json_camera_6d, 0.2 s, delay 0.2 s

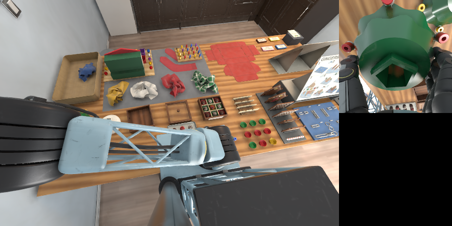R -555 160 723, 8 42 90, 11 -90 41, 152, tips 0 -99 173, 30 89 177, 0 90 177, -30 85 178. Base. Camera 1655, 0 -43 -90
{"arm": {"position": [-0.555, 0.160, 0.723], "rotation": [-0.990, -0.068, 0.122, 0.113, -0.904, 0.412], "gripper": 0.152, "thumb": [0.000, -0.099, 0.173], "index": [0.030, 0.089, 0.177], "middle": [0.000, 0.090, 0.177], "ring": [-0.030, 0.085, 0.178]}, "base": [0.000, 0.000, 0.000]}

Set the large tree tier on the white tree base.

{"arm": {"position": [-0.492, 0.075, 0.731], "rotation": [-0.994, 0.092, 0.050, -0.064, -0.909, 0.411], "gripper": 0.151, "thumb": [0.000, -0.073, 0.183], "index": [0.030, 0.074, 0.181], "middle": [0.000, 0.074, 0.181], "ring": [-0.030, 0.074, 0.181]}, "base": [0.000, 0.000, 0.000]}
